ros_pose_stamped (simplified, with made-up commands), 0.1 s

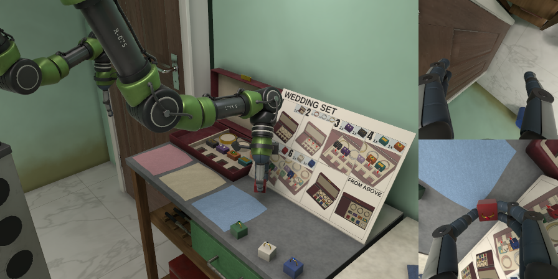R 447 -433 865, 4 1 -100, 94 33 4, 29, tips 0 -24 145, 12 22 147, -12 22 146. L 596 220 955, 48 0 -88, -88 0 -48, 126, tips 0 75 145, 12 -74 147, -12 -74 147. Camera -424 -798 1514, 75 46 -47, 51 -86 -4
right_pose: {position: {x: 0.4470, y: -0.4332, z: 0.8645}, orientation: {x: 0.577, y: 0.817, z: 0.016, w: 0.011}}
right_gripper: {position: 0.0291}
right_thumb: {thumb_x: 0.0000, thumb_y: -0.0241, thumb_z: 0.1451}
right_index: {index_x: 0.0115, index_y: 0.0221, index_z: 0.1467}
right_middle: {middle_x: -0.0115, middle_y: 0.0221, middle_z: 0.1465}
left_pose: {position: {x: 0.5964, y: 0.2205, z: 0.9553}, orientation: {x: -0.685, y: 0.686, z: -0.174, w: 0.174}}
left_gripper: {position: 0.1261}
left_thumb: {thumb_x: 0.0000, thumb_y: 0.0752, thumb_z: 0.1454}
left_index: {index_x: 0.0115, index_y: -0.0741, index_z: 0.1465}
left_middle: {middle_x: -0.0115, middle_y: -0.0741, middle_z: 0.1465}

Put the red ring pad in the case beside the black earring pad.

right_pose: {position: {x: 0.4486, y: -0.4140, z: 0.8694}, orientation: {x: 0.492, y: 0.871, z: 0.017, w: 0.009}}
right_gripper: {position: 0.0143}
right_thumb: {thumb_x: 0.0000, thumb_y: -0.0138, thumb_z: 0.1418}
right_index: {index_x: 0.0115, index_y: 0.0133, index_z: 0.1444}
right_middle: {middle_x: -0.0115, middle_y: 0.0132, middle_z: 0.1443}
left_pose: {position: {x: 0.5966, y: 0.2202, z: 0.9553}, orientation: {x: -0.685, y: 0.686, z: -0.175, w: 0.175}}
